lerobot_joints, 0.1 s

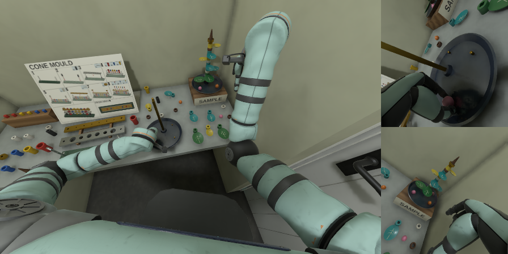R joints 61 -15 13 102 37 -149 59, 551 -103 273, 0 0 -100, 100 0 0, 61, tips 13 -11 103, 13 89 104, 5 37 62. L joints 24 49 -45 128 47 -114 97, 394 233 19, -4 24 -97, -100 -6 3, 6, tips 12 -26 104, 13 -53 105, 5 -37 52. Torso joints 258. Base. Camera 125 11 572, 55 8 -83, 12 -99 -1
{"right_j1.pos": 61.5, "right_j2.pos": -14.8, "right_j3.pos": 13.1, "right_j4.pos": 102.0, "right_j5.pos": 37.1, "right_j6.pos": -148.7, "right_j7.pos": 58.9, "right_grip.pos": 75, "right_thumb_x.pos": 12.7, "right_thumb_y.pos": -10.6, "right_thumb_z.pos": 103.2, "right_index_x.pos": 13.1, "right_index_y.pos": 88.8, "right_index_z.pos": 103.9, "right_middle_x.pos": 5.1, "right_middle_y.pos": 36.8, "right_middle_z.pos": 62.1, "left_j1.pos": 24.4, "left_j2.pos": 49.4, "left_j3.pos": -45.5, "left_j4.pos": 128.0, "left_j5.pos": 46.9, "left_j6.pos": -114.4, "left_j7.pos": 97.3, "left_grip.pos": 8, "left_thumb_x.pos": 12.3, "left_thumb_y.pos": -26.4, "left_thumb_z.pos": 104.3, "left_index_x.pos": 12.7, "left_index_y.pos": -53.3, "left_index_z.pos": 105.3, "left_middle_x.pos": 5.5, "left_middle_y.pos": -37.4, "left_middle_z.pos": 52.5, "t1.pos": 258.0, "forward.pos": 0.0, "left.pos": 0.0, "turn_left.pos": 0.0}

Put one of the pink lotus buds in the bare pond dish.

{"right_j1.pos": 61.5, "right_j2.pos": -14.8, "right_j3.pos": 13.1, "right_j4.pos": 102.0, "right_j5.pos": 37.1, "right_j6.pos": -148.7, "right_j7.pos": 58.9, "right_grip.pos": 75, "right_thumb_x.pos": 12.6, "right_thumb_y.pos": -10.3, "right_thumb_z.pos": 103.3, "right_index_x.pos": 13.8, "right_index_y.pos": 89.0, "right_index_z.pos": 104.3, "right_middle_x.pos": 5.1, "right_middle_y.pos": 36.8, "right_middle_z.pos": 62.0, "left_j1.pos": 24.4, "left_j2.pos": 49.4, "left_j3.pos": -45.5, "left_j4.pos": 127.9, "left_j5.pos": 46.9, "left_j6.pos": -114.3, "left_j7.pos": 97.3, "left_grip.pos": 0, "left_thumb_x.pos": 13.3, "left_thumb_y.pos": -32.2, "left_thumb_z.pos": 102.8, "left_index_x.pos": 13.7, "left_index_y.pos": -47.7, "left_index_z.pos": 103.9, "left_middle_x.pos": 5.5, "left_middle_y.pos": -37.0, "left_middle_z.pos": 53.3, "t1.pos": 258.0, "forward.pos": 0.0, "left.pos": 0.0, "turn_left.pos": 0.0}
